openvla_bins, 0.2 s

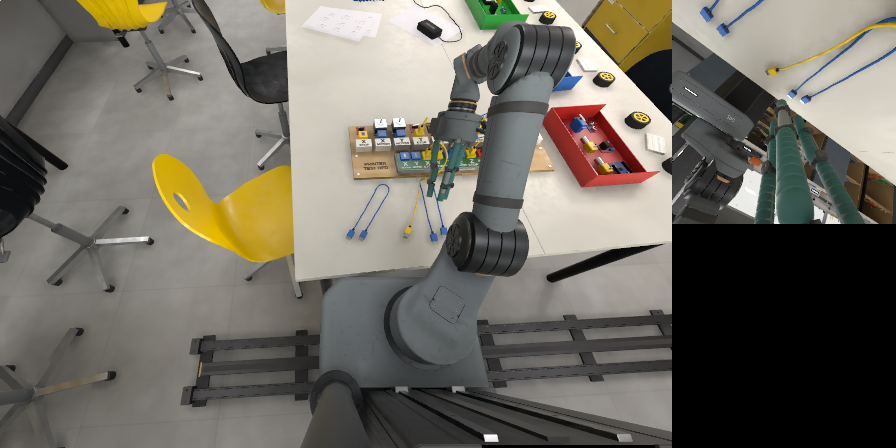R 273 -79 702, -14 94 32, 12 -30 95, 30. Base. Head 0 63. Camera 700, 0 -45 -89

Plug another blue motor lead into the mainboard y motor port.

130 146 140 107 118 112 60 128 128 128 128 128
